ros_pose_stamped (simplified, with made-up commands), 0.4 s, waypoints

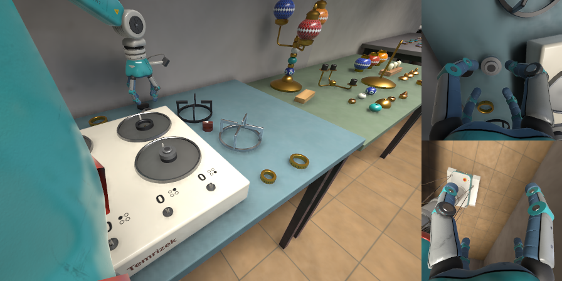R 303 -369 347, 1 1 -100, -49 -87 -1, 126, tips 0 -73 123, 72 0 123, 0 72 123, -72 0 123. L 320 676 74, -1 -1 -100, 52 -85 0, 60, tips 0 37 123, 37 0 123, 0 -37 123, -37 0 123. Base. Head 52 38. Camera 129 68 343, 49 62 -61, 78 -62 0
right_pose: {position: {x: 0.3034, y: -0.3686, z: 0.3473}, orientation: {x: -0.967, y: 0.255, z: -0.004, w: 0.004}}
right_gripper: {position: 0.1261}
right_thumb: {thumb_x: 0.0000, thumb_y: -0.0726, thumb_z: 0.1232}
right_index: {index_x: 0.0724, index_y: 0.0000, index_z: 0.1233}
right_middle: {middle_x: 0.0000, middle_y: 0.0724, middle_z: 0.1233}
right_ring: {ring_x: -0.0724, ring_y: 0.0000, ring_z: 0.1233}
left_pose: {position: {x: 0.3203, y: 0.6761, z: 0.0741}, orientation: {x: 0.962, y: 0.272, z: -0.004, w: 0.003}}
left_gripper: {position: 0.0603}
left_thumb: {thumb_x: 0.0000, thumb_y: 0.0369, thumb_z: 0.1233}
left_index: {index_x: 0.0367, index_y: 0.0000, index_z: 0.1234}
left_middle: {middle_x: 0.0000, middle_y: -0.0368, middle_z: 0.1230}
left_ring: {ring_x: -0.0367, ring_y: 0.0000, ring_z: 0.1232}
base: {forward: 0.0000, left: 0.0000, turn_left: 0.000}
head: {pan: 0.902, tilt: 0.659}

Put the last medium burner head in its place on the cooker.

right_pose: {position: {x: 0.3035, y: -0.3687, z: 0.3472}, orientation: {x: -0.967, y: 0.255, z: -0.004, w: 0.004}}
left_pose: {position: {x: 0.3185, y: 0.6771, z: 0.0334}, orientation: {x: 0.954, y: 0.300, z: -0.003, w: -0.002}}
left_gripper: {position: 0.0604}
left_thumb: {thumb_x: 0.0000, thumb_y: 0.0355, thumb_z: 0.1232}
left_index: {index_x: 0.0353, index_y: 0.0000, index_z: 0.1234}
left_middle: {middle_x: 0.0000, middle_y: -0.0353, middle_z: 0.1230}
left_ring: {ring_x: -0.0353, ring_y: 0.0000, ring_z: 0.1231}
base: {forward: -0.0002, left: 0.0000, turn_left: 0.000}
head: {pan: 0.900, tilt: 0.658}
